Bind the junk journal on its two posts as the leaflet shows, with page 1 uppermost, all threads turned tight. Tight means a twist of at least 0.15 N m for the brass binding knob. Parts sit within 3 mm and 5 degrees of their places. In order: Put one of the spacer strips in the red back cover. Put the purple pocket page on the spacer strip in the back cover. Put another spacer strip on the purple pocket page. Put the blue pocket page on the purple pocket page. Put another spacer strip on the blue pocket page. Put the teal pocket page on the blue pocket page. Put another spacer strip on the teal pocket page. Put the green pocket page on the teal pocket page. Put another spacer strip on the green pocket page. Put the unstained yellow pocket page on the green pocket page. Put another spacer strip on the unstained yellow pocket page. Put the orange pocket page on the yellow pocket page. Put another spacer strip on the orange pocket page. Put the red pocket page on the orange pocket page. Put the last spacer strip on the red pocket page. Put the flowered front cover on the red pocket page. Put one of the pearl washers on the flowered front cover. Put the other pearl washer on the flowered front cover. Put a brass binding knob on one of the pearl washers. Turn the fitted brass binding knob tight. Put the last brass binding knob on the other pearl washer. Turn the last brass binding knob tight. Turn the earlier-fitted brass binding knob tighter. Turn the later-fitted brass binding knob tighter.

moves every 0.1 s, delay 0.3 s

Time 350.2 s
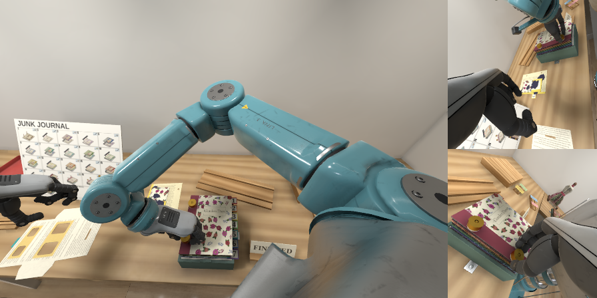C540 R474608292500600500600500495025t514526624i524567625m505566625e500537330 L400587298500600500427500432020t517478606i517429608m506457574e386550215 E457540

R499500498500508500500t502502500i500499500m501500500
R500500498500526500500t502507499i499498499m500498499e512501508
R500501500500544500500t502512498i499496499m500496499
R500501501500553500500t501512497i499495499m500495498e532503519
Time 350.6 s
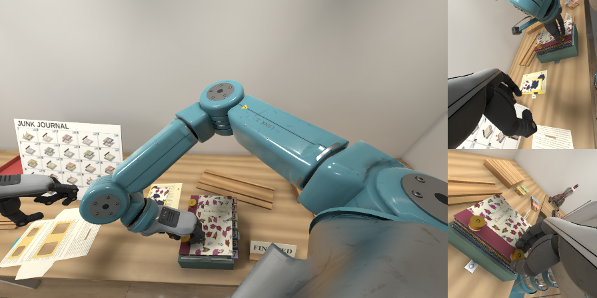C540 R474608292501600501600499495025t514526624i524566625m506566625e500537330 L399587298500600500427500432020t517478606i517429608m506457574e386550214 E457540

R501500501500556500500t502511497m500496499
R502500500500556500500t503511497i500495499m500497499e543499519
R502500500500556500500t504511497
R502500500500556500500t505511497i499495499
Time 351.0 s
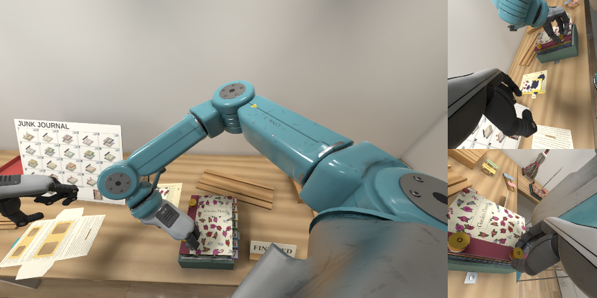C540 R473608291500600500582500443018t513530624i523564625m506562624e508538335 L399587298500600500427500431020t517478606i517429608m506457574e386550214 E457540

R502500499500555500500e548493510
R502500499500554501500t506511497
R502500499500553501500e537481502
R502500499500546500500
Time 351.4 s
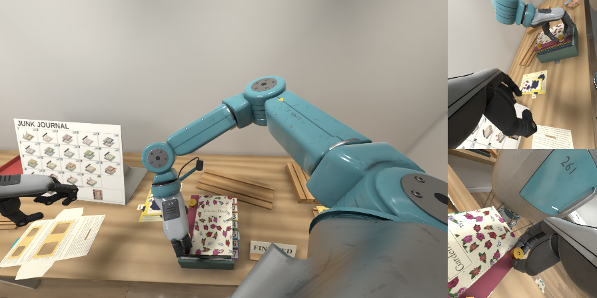C540 R473608292501600501514501401017t512530623i524563625m506562624e527538342 L400587298500600500427500432020t517478606i517429608m506457574e386550214 E457540

R502500499499537500500
R501500498499532501500e516497500
R501500498500530501500t507510498i499496499e516512501
R500500499500525500500t507511497m500495498
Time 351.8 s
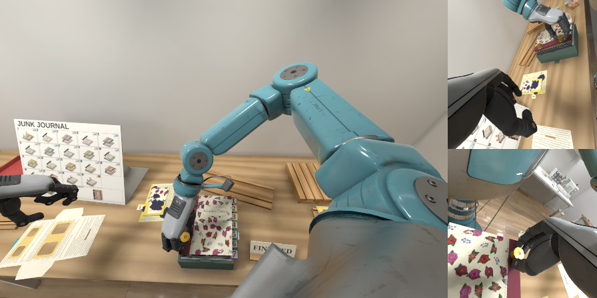C540 R474608292501600501443502418017t512531623i524563625m506563624e542530343 L399587298500600500427500432020t517478606i517429608m506457574e386550214 E457540

R500500500500513500500
R500500500500504500500t507511497
hold
hold
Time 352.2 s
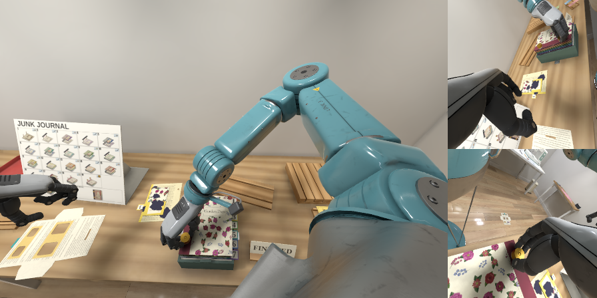C540 R474608291501600501414501449018t513530624i523563625m506563624e547532343 L399587298500600500427500432020t517478606i517429608m506457574e386550214 E457540

R500500499500496500500t504506499i500498499m500497499
R500500499500490500500t500501500i500499500m500499500
R500500500500481500500t500499500i500501500m500501500
R500501500500473500500t500499500i500502500m500502500e490497500
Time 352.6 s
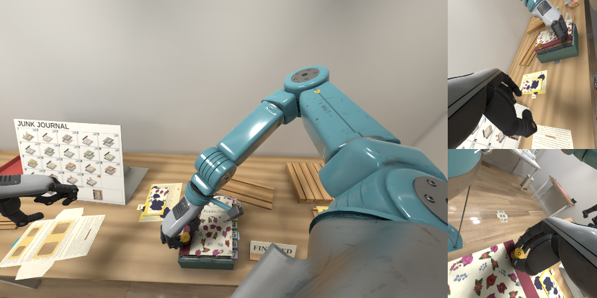C540 R474608291501600500412501452018t513530624i523563625m507563624e548533343 L399587298500600500427500431020t517478606i517429608m506457574e386550214 E457540

R500501500500467500500t500498500i500503500m500503500e493518502
R500500500500463500500
R500499500499458500500
R500499499500451499500t501499500i500501500m500501500
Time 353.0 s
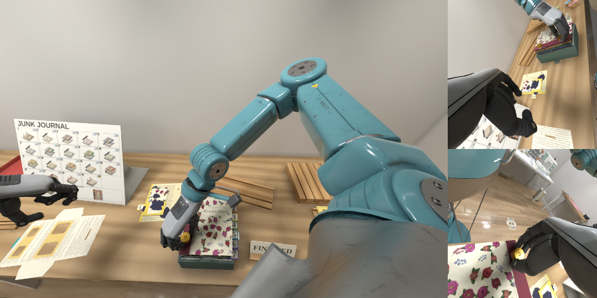C540 R474609292501600501428501431021t513528624i524564625m507565625e545530343 L399587298500600500427500432020t517478606i517429608m506457574e386550215 E457540

R500500499500446500500t501499500i500502500
R499500500499444500500m500501500e452506491
R500500500500444500500t501499500
R500500500500445500500e452499484
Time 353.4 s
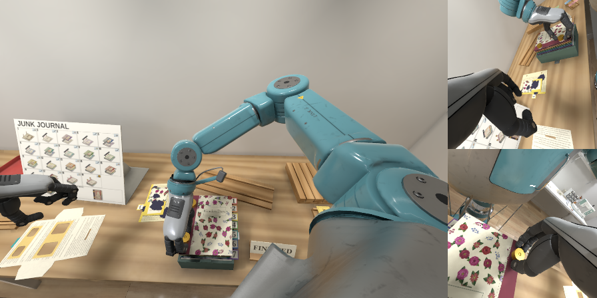C540 R474608291501600501482501402025t513527624i524566625m507567625e536538343 L399587298500600500427500431020t517478606i517429608m506457574e386550214 E457540

R500501500500457499500
R500500501501479500500
R500500501501494500500
hold
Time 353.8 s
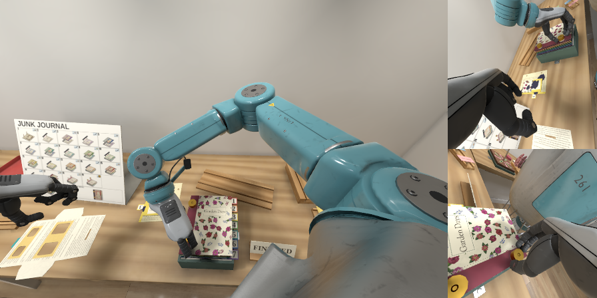C540 R474608291500600499560500420027t515526624i524568625m507568625e516541339 L399587298500600500427500432020t517478606i517429608m506457574e386550214 E457540

R500501500
Rt500504500i500496500m500496500
hold
R500500500t500504500i500496500m500496500
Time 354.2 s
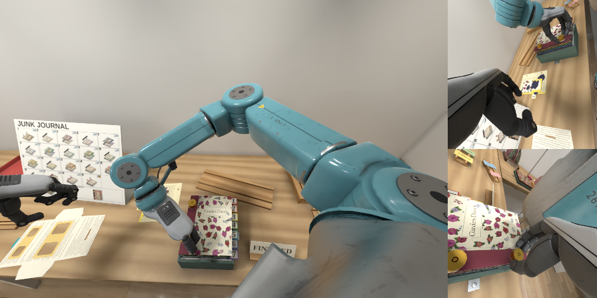C540 R474608291501600500574499433027t515526624i524568625m507568625e511540337 L399587298500600500427500432020t517478606i517429608m506457574e386550214 E457540

Rt500499500i500496500m500496500
Ri500496500m500496500
Rt501506499i500499500m500499500
Rt502519495i499495498m499495498
